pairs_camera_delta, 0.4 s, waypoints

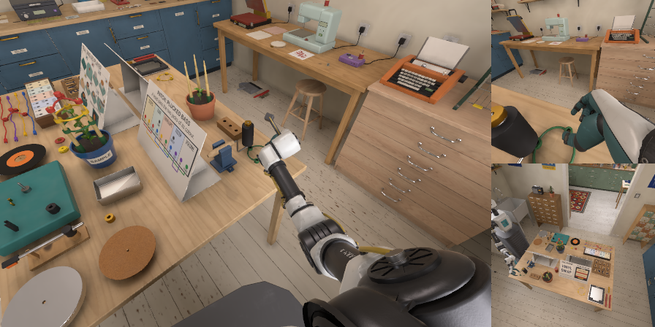R 108 -89 893, -45 18 88, 72 -51 47, 22, tips 15 21 125, 15 72 125, 6 43 75, -10 41 66, -21 39 59. Base. Head -27 47. Camera 671, 1 -67 -74

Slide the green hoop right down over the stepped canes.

position x=-4 y=+16 z=+25 rotation rx=+0.4 ry=+0.7 rz=+0.1 grip=-7 thumb thumb_x=+0 thumb_y=+4 thumb_z=+0 index index_x=+0 index_y=-2 index_z=+0 middle middle_x=+0 middle_y=+0 middle_z=-1 ring ring_x=+0 ring_y=+0 ring_z=-1 little little_x=+0 little_y=-1 little_z=+0 | base forward=+0 left=+0 turn_left=+0.0
